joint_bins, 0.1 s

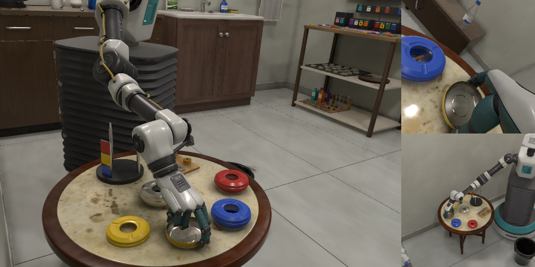R joints 42 42 44 43 -43 -9, 544 -645 527, 2 0 -100, 92 -39 2, 91, tips 15 -7 124, 23 99 126, 6 99 126, -10 43 56, -22 42 50. Torso joints 138. Base. Camera 753 -1260 1030, -28 88 -38, 94 32 6

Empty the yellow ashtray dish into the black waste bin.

126 129 131 128 127 130 202 128 128 128 128 128 128 128 128 128 128 128 128 128 128 128 128 128 128 128
